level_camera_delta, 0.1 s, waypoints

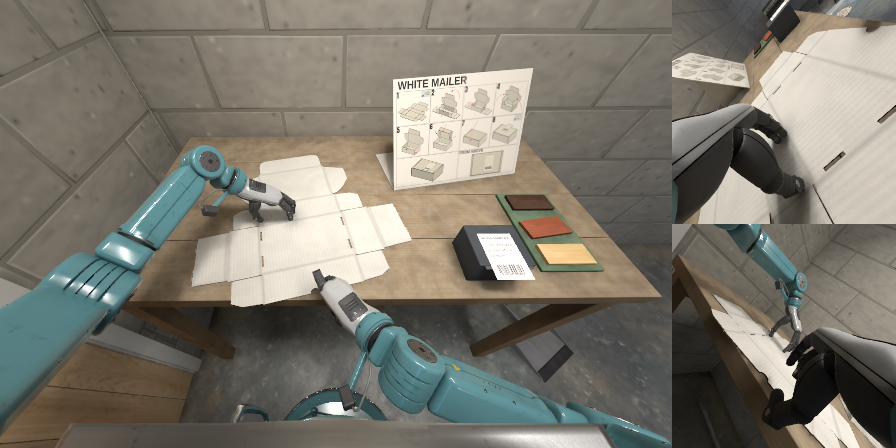R -20 485 192, -28 87 41, -48 -50 72, 26, tips 16 19 106, 16 75 107, 7 44 74. L -172 505 423, -1 100 6, -98 1 -21, 64, tips 10 -11 124, 21 -91 126, 5 -89 126. Base. Head 0 52. Camera 522, 0 78 62, 100 0 0

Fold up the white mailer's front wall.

R501500500500500500499t500501500i500500500m500500500 L496516492495500500515t519515499i501499499m500498500 B500500500 E501500
